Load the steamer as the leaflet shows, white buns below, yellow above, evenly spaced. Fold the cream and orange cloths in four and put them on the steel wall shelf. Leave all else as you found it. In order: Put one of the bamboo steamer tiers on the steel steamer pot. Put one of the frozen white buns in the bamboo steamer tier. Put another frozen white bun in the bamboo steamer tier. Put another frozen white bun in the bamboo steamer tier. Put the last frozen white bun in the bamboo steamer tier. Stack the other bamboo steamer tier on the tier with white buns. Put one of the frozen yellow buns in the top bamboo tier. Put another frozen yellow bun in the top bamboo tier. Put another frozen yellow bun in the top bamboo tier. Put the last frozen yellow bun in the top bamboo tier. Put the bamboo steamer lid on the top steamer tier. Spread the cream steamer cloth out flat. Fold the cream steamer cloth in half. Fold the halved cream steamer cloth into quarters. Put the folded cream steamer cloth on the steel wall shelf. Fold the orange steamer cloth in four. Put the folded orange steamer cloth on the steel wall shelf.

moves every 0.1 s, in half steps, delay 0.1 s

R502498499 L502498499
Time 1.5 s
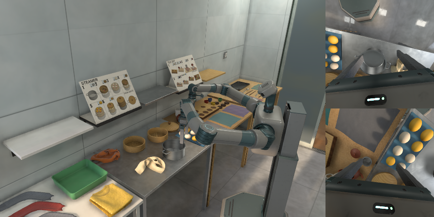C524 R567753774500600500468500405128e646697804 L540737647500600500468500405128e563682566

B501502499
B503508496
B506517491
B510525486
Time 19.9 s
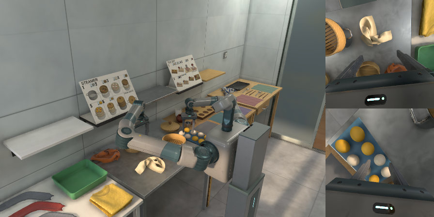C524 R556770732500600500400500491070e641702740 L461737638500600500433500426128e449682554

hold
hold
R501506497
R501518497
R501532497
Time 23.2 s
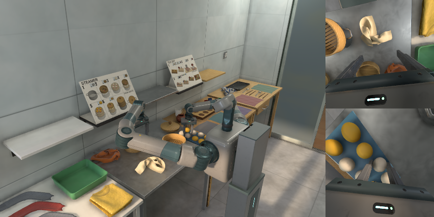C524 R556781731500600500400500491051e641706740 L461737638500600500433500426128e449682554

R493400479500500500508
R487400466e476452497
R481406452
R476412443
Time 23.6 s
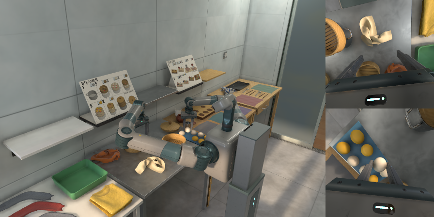C524 R555765729500600500400500491049e640699739 L461737638500600500433500426128e449682554

R473418435
R471424429
R469436422500500500508
R467448414
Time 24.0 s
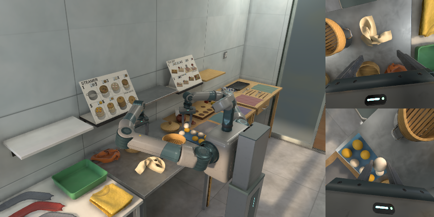C524 R550749717500600500400500492049e630689738 L461737638500600500433500426128e449682554

R462466407e429464487
R459480404
R459490402
R460496401
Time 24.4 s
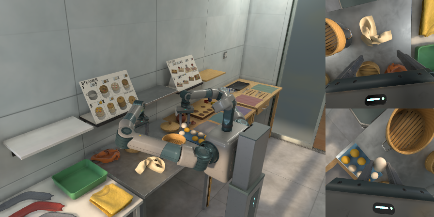C524 R544743703500600501400500492048e621684737 L461737638500600500433500426128e449682554

R460498401
R460498401
R459498402
R459498402498500501508
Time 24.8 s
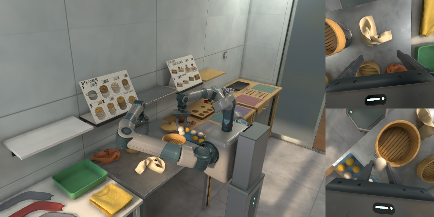C524 R535743684500600501400500492048e602680732 L461737638500600500433500426128e449682554

R458498400
R460500401
R463504411e419486456
R470510424
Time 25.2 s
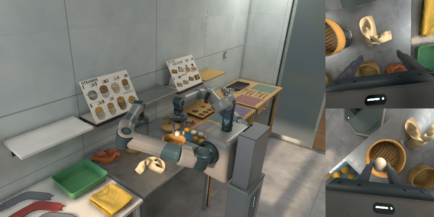C524 R528743669500600500400500492047e590678726 L460737638500600500433500426128e449682554

R481520447
R491528471
R499522490
hold
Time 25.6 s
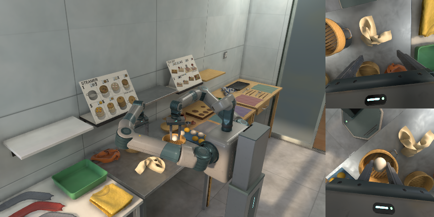C524 R524746658500600500400500492047e580678721 L460737637500600500433500426128e449682554

hold
R504500499
hold
hold
hold
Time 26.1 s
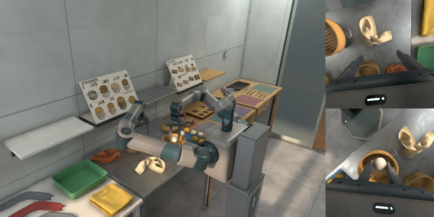C524 R524748658500600500400500492047e580679721 L460737638500600500433500426128e449682554

R503506501
R503516501
R503530501
R503538501
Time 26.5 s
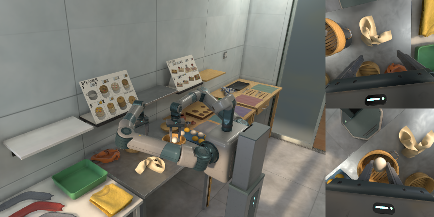C524 R524750658500600500400500492047e580680721 L460737638500600500433500426128e449682554

R503542501
R504542499
R504534499
R504524499
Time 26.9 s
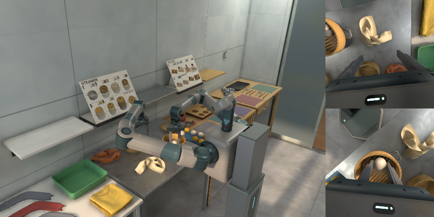C524 R524757658500600500400500492047e579684722 L460737638500600500433500426128e449682554

R502512499
hold
hold
hold
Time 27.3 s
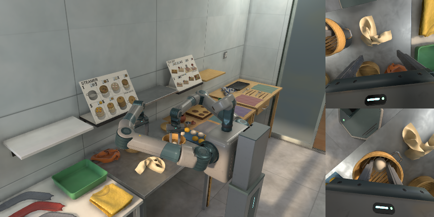C524 R524760658500600500400500492047e579686723 L460737638500600500433500426128e449682554

hold
R503500501
R503504501502498499500
R503506501
R502506499
R502506499
R502506499
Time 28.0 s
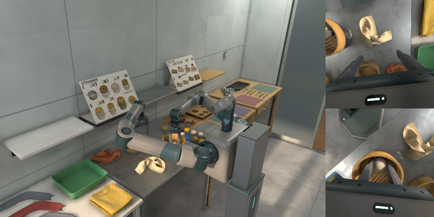C524 R524761658500600501400501491047e578687722 L460737638500600500433500426128e449682554

R504506499
R504506499
R502506499
R502506499
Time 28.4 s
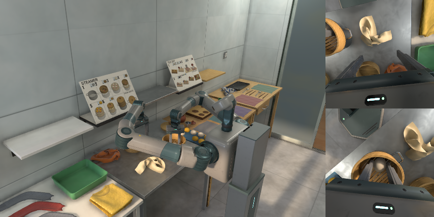C524 R524762658500600501400500491047e578688722 L460737638500600500433500426128e449682554

R502506499
R502506499
R502506499
R502498499
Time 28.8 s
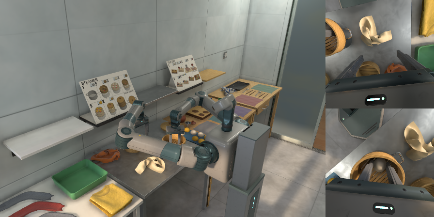C524 R524764658500600501400500491047e578689723 L460737638500600500433500426128e449682554

hold
hold
hold
hold
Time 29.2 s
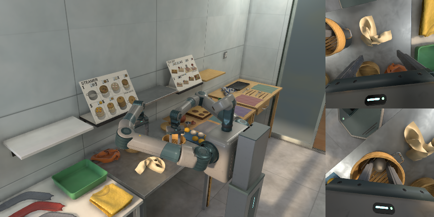C524 R524764658500600501400500491047e578689723 L460737638500600500433500426128e449682554

hold
R502498499500500500516
hold
hold
hold
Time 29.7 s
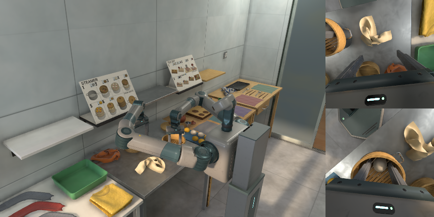C524 R524763658501600501400501491063e578689722 L460737638500600500433500426128e449682554

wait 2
R504466499
R504434499
R502408499501500502500
R504410499
